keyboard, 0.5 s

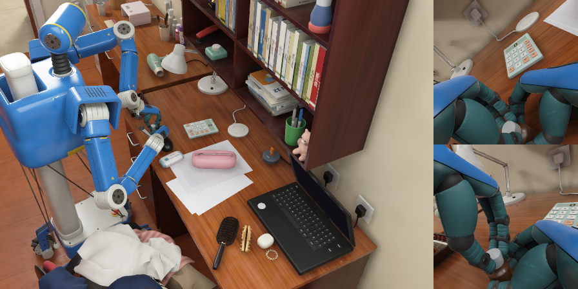R -286 1373 1636, -53 53 66, 77 -3 63, 27, tips 15 26 124, 21 68 125, 4 68 125. L -287 1340 1637, 0 100 0, -79 0 -61, 14, tips 15 -31 124, 21 -60 125, 4 -61 125. Camera 1399, 1 66 75, 100 -1 0

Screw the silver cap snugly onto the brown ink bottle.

R> x15 L> a2 f1 s1 e57 x14 index 0 1 0
